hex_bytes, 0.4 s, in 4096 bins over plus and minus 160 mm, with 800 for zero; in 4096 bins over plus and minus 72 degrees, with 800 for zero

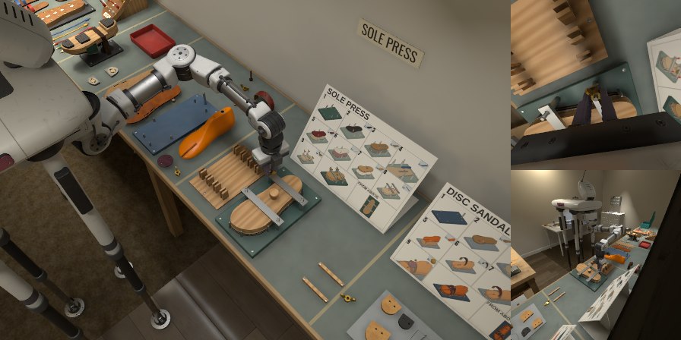R 37 1117 823, 0 100 1, 85 -1 53, 16. Base. Camera 2043, -1 80 59, 100 1 0

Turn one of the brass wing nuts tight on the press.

800800800801803806AD6800800800
